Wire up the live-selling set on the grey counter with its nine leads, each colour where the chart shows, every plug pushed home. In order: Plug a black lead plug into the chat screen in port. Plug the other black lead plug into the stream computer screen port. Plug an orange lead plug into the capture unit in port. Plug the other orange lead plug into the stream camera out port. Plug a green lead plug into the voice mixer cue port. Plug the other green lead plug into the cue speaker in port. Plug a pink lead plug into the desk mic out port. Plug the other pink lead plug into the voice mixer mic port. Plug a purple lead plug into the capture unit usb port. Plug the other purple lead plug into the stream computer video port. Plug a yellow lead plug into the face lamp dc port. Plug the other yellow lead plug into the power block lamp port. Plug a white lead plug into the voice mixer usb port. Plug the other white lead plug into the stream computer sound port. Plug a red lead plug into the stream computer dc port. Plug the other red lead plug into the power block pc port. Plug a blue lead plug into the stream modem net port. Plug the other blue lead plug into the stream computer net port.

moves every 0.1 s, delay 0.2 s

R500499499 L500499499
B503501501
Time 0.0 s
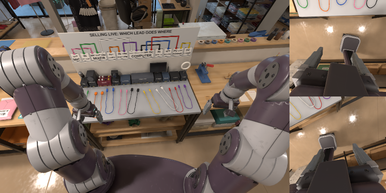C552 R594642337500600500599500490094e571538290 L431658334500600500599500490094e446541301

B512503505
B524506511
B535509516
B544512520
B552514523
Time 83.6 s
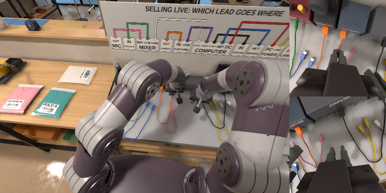C552 R572645359510594533596500472021e559541292 L540645373503594534600500492009e499555309

R481501520 L472498501
R490500511 L485498500
R496499505 L493498500
hold
R499499499
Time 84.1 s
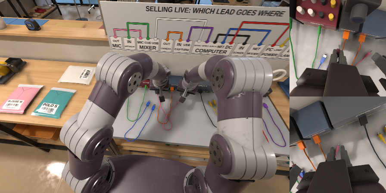C552 R561647372510594533596500472021e555547301 L523644374504594534600499491009e489549307

hold
hold
R499499499500506499500 L496500498
R498500498500514499500 L493500496
R496500496500522500500 L489499494
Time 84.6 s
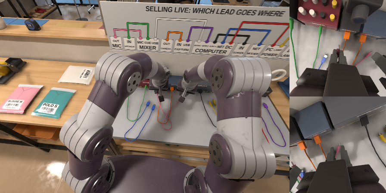C552 R561647373509594533596500472021e555547302 L522644375503594534600500491009e489549308

R495499495500525500500 L486500493
R496499496500521500500 L488500495
R497499497500515500500 L492500496499499501500
R499499498500509500500 L496499497
R499499498500504500500 L498499498
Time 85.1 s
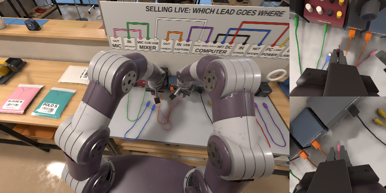C552 R559647372520594528580500440021e551549303 L517644372504594534600500491009e486547306

hold
hold
hold
R500508499
R499517498
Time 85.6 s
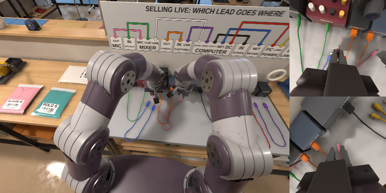C552 R559647371523594526575500434021e550549303 L516644372503594534600500491009e486547306

R499521498
R499520499
R500516499
R500511499
R500505499
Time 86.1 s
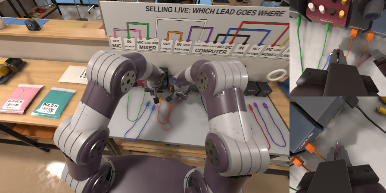C552 R559655371523594526575500434021e550553307 L516644372503594534600500491009e486547306

hold
hold
R499500499500500500479
hold
R500500498
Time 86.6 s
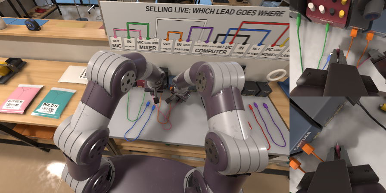C552 R559659371523594526575500434021e550555308 L516644372503594534600500491009e486547306

hold
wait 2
R500489499
R499476498500498499500 L499497499501500499500
R496462496501494499500 L496489496502499499500
R492454492502490498500 L493480492503499500500
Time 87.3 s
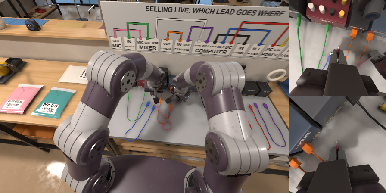C552 R559657371523594526575500434010e550554307 L516644372503594534600500491009e486547306

R488454488503487497500 L490470490504500500500
R486456485504485497500 L488465488505501500500
R485458485505483498500 L487463488505501500500
R485458485505483498500 L488463488505500500500
R485459485505483498500 L488463488505500500500
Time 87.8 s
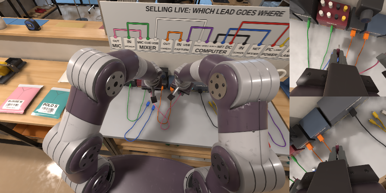C552 R554635366521591535586500449010e550541291 L512633368504592540600500491009e480540297

R484459485505483498500 L487463488505501500500
R477460487504483498500 L481464489505501500500
R469463490504484499500 L474467492505500500500
R459474496503488500500 L463478499503500500500
R452487503501493500500 L455489505502500500500
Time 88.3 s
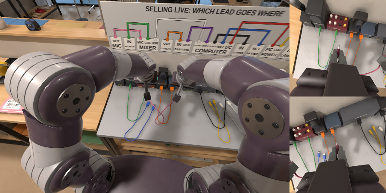C552 R545614359511587549598500478010e551533271 L505613363505587549599500490009e469533281

R448497509 L452497509
R447502511500498501500 L451502510
R447503511 L451504511499499501500
R448504511500499501500 L451504511
R449508512499500501500 L453507512499499501500
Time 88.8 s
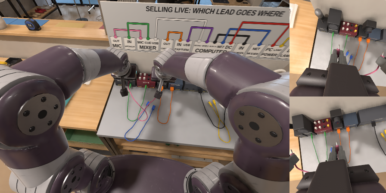C552 R521607360506586551599499490010e546533273 L483608365506585552599499489009e463531273

R452514514498500501500 L456514513498500501500
R464526518497499502500 L467526517496500501500e494504533
R477537521496499503500 L481537520495500501500e494508544
R490545522495500503500 L494545522494499500500
R498548521494500503500 L501548521494500500500
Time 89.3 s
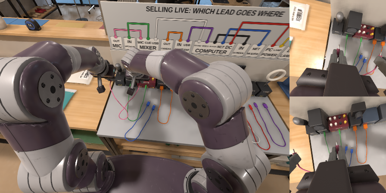C552 R497615368505587548600499490010e532541288 L460615372506588548599499489009e460532283

R501548520494499503500 L504548520494500500500
R501547519494499503500 L505546519494500499500
R502543519496500502500 L505543518495500499500
R502537518497500502500 L505537518497500500500
R502528515 L504528515499500500500
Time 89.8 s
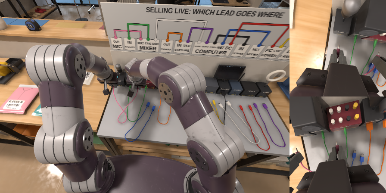C552 R494640379501593537600503491010e525555304 L459641383507593536599497490009e459543307

R502519512 L503519512
R502510507 L502511507
R502504503 L501505503
hold
hold
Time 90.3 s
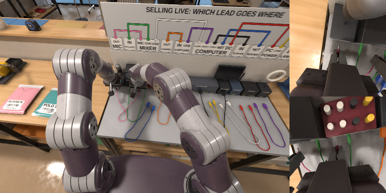C553 R494654386500594535599504491010e524566313 L460655390507594533599496490009e459553319

R500499499
hold
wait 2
R502499499
L502498498
hold
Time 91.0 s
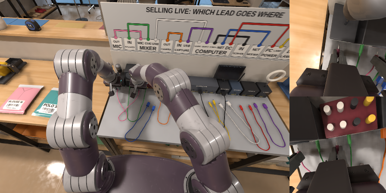C552 R494654387500594535599504491010e524566313 L460655391507594534599496490009e459554320

hold
hold
R501498504e501508502 L502499505e501508501
R502498509 L503499510
R503499511 L503499511
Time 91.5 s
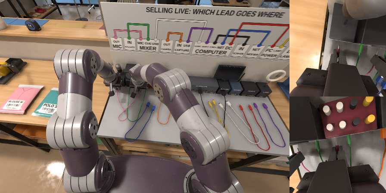C552 R495654387500594535599504491010e524566314 L461655390507594534599496490009e459553320

R502499510 L502498510
L502499506
R502499502
hold
hold
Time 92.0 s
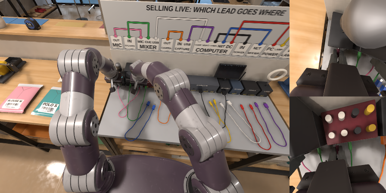C552 R495652391500594535599504491010e524569316 L461653396507594533599496490009e460555322

R502499504 L502498504
R502499508 L502498507
R502499509 L503499509
R502499510 L503499510
hold
R502499505
